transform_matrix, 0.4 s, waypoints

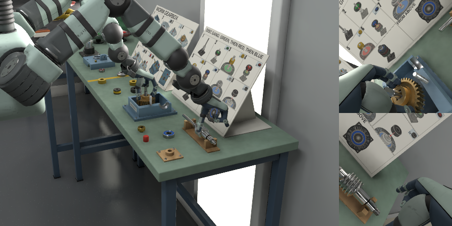R 598 -231 85, -1 0 -100, 100 -1 -1, 60, tips 12 -10 103, 13 87 104, 5 36 63, -8 34 55. L 519 125 66, 2 0 -100, -99 -16 -2, 43, tips 13 -10 105, 19 -64 105, 6 -68 105, -9 -35 51. Base. Camera -38 -1299 695, 38 83 -42, 91 -41 1
right matrix: 0.011 1.000 -0.012 0.598 1.000 -0.011 -0.004 -0.231 -0.004 -0.012 -1.000 0.085; gripper: 0.060; thumb: 0.012 -0.010 0.103; index: 0.013 0.087 0.104; middle: 0.005 0.036 0.063; ring: -0.008 0.034 0.055
left matrix: 0.164 -0.986 0.016 0.519 -0.986 -0.164 -0.002 0.125 0.005 -0.016 -1.000 0.066; gripper: 0.043; thumb: 0.013 -0.010 0.105; index: 0.019 -0.064 0.105; middle: 0.006 -0.068 0.105; ring: -0.009 -0.035 0.051
base: 0.000 0.000 0.000

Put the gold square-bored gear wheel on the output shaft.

right matrix: 0.011 1.000 -0.013 0.598 1.000 -0.011 -0.005 -0.231 -0.005 -0.013 -1.000 0.085; gripper: 0.045; thumb: 0.012 0.002 0.104; index: 0.013 0.079 0.105
left matrix: 0.164 -0.986 0.016 0.519 -0.986 -0.164 -0.002 0.125 0.004 -0.016 -1.000 0.088; gripper: 0.044; thumb: 0.013 -0.010 0.104; index: 0.019 -0.066 0.105; middle: 0.006 -0.069 0.105; ring: -0.009 -0.034 0.053
